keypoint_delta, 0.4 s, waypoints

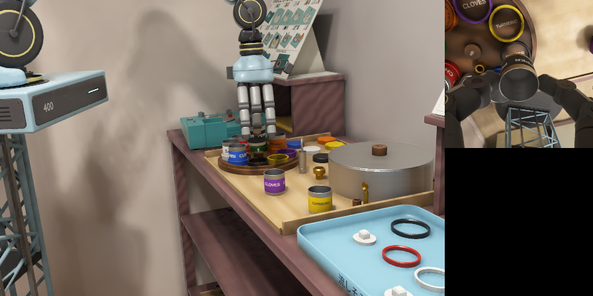R 65 270 1206, 0 100 -7, 1 -7 -100, 41, tips 0 -33 176, 30 95 176, 0 31 177, -30 94 176. Camera 402, -2 26 97, 100 7 0

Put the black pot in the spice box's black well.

R500535500501499486501501516t500511497i500500500m500483495r500500500
